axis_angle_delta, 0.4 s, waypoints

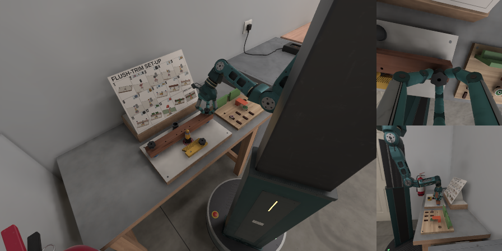R 202 360 89, -1 -1 -100, 65 -76 0, 25, tips 0 -22 150, 18 10 150, -17 10 151. Base. Camera -474 179 709, 63 28 -72, 36 -93 -5

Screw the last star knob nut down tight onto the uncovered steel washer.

position: 0.1 0.2 0.1; rotation: 0.01 -0.01 -1.00 39.6; gripper: 1.0; thumb: 0.0 1.6 -0.8; index: -2.3 -1.3 -1.5; middle: 2.9 -1.6 -2.1
base: 0.0 0.0 0.0
